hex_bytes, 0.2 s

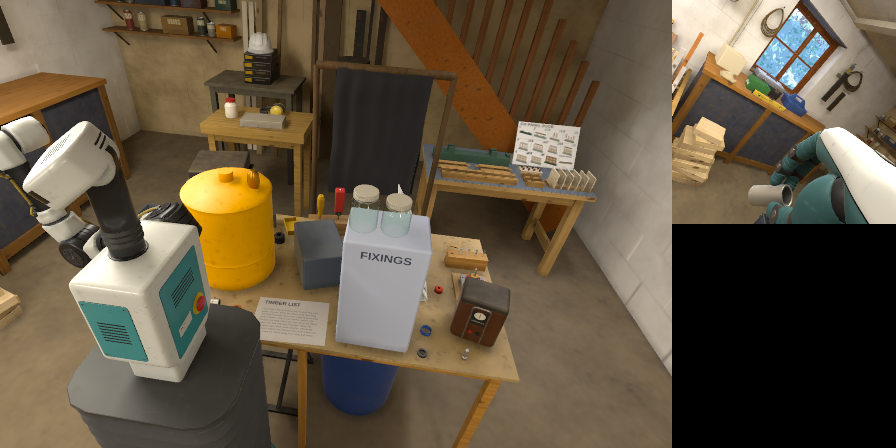R -889 514 950, -35 91 23, -76 -42 49, 14, tips 14 32 124, 24 60 125, 6 62 125, -10 43 55, -22 42 51. Base. Camera 1038, 3 57 82, 100 -5 0

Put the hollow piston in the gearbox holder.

807811814800800800FFF80080080080080080080080080080080080080080080077581C807
